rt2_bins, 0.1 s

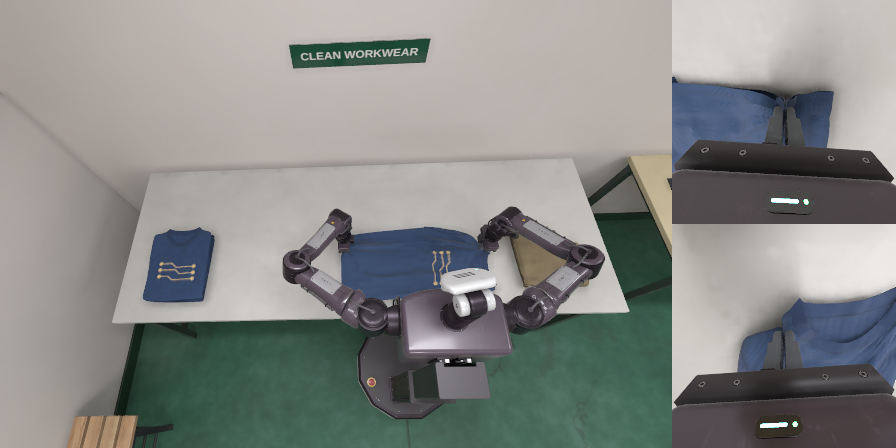R 463 -310 49, 1 4 -100, -100 1 -1, 3. L 472 307 49, 0 -5 -100, 100 -1 0, 3. Base. Camera -137 290 1554, 44 4 -90, -1 -100 -4

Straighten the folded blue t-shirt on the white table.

0 124 128 138 133 128 128 248 124 128 138 123 128 128 255 128 128 128
